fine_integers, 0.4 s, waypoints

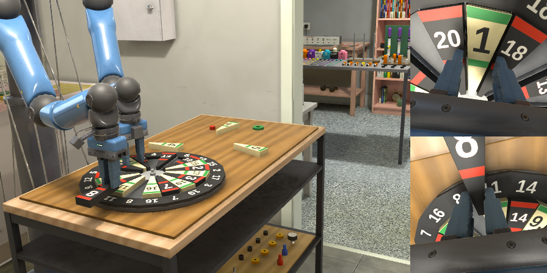R 578 -348 87, 0 0 -100, -100 2 0, 20. L 462 -116 56, 0 0 -100, 32 95 0, 42. Base. Camera 1438 -1265 569, -50 81 -29, 86 51 -5
57792,-34823,8703,21952,-22449,5,1960,46207,-11563,5606,-5030,-30963,21,4186,0,0,0

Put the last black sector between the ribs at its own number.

57812,-33102,8722,22501,-21900,-1,1363,46557,-10998,7002,-5028,-30962,18,4229,-1,-24,5
